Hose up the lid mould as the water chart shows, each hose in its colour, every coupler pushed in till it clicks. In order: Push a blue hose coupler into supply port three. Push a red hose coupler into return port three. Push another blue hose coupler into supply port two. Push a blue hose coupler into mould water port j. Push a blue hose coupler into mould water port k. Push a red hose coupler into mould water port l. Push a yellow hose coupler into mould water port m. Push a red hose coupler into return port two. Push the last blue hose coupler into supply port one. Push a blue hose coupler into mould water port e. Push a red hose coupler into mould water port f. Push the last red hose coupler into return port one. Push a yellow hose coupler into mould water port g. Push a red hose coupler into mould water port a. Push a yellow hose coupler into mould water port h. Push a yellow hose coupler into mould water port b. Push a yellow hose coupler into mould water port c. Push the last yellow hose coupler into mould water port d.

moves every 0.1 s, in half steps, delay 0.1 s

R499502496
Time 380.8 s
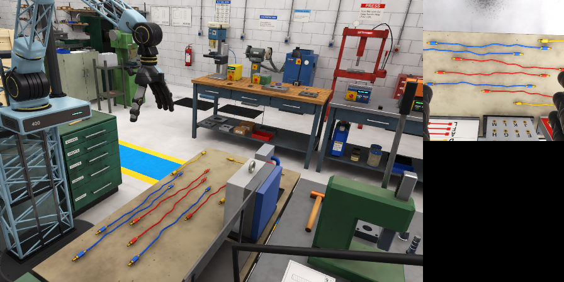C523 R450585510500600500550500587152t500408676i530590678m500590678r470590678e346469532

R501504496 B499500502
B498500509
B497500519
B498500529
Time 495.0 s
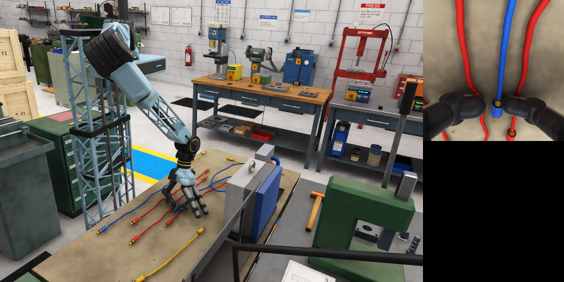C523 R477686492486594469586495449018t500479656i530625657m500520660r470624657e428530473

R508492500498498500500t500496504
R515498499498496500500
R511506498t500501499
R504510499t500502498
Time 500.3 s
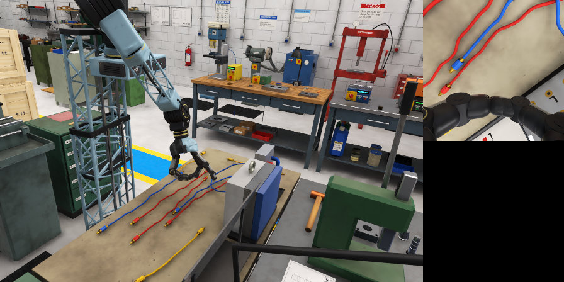C523 R491653496523594473596483523000t500486656i530603673m500503659r470595676e423493476

R500502500500500500500
Rt500505498i500502499m500493495r500494502
Rt500501500i500497502m500499499r500491504
Rt500499500i500499500m500501500r500497501
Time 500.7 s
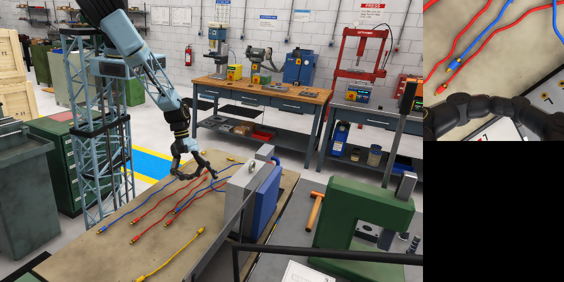C523 R492654496524594474595483525000t500486657i530606671m500504659r470594677e423493476

R492510488500506500500t500497500i500503498m500504500r500506498
R482524469500516500500t500493501i500507495m500510501r500519491
R477532458500526500500t500490502i500514490m500516501r500524487
R475534456498532500500t500491501m500515501r500526483
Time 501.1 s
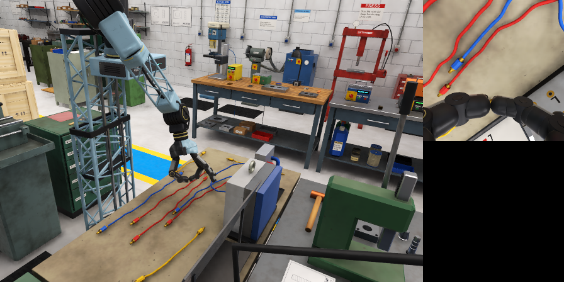C523 R490656493522594472597483519002t500483657i530607671m500508659r470596676e421496475

R475532457498534500500t500494500i500511491r500519486
R476530460498534500500t500498500i500510492m500504500r500513490
R478530460498532502500
R478530462498532502500
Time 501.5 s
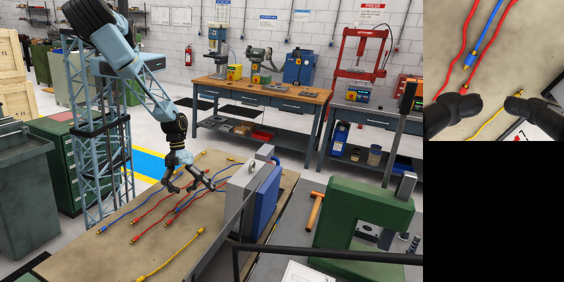C523 R484663484515593467598482495024t500475658i530620661m500523660r470622659e416504472

R478532462498534502500t500501500m500499500
R478532462498534500500
R478536462500534500500
R478540460500532502500
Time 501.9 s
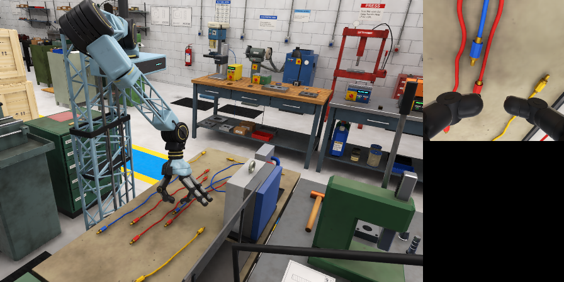C523 R479670475506593463594483470023t500476658i530625657m500522660r470625657e413512471

R479544465498528502500
R484548472498524500500
R488544481498514500500
R492536488
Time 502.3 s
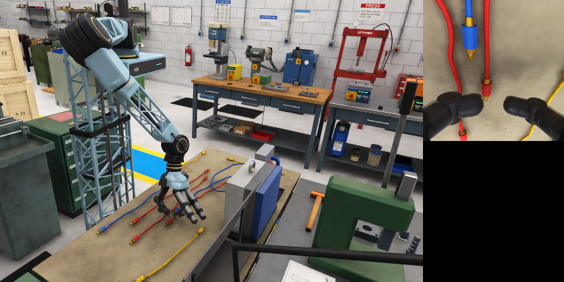C523 R474680468497593463585483450022t500476658i530625657m500522660r470625657e412522471

R506522491500498500500
R519508490500496500500
R525500487500494500500e514504501
R528500486500492500500e512504503
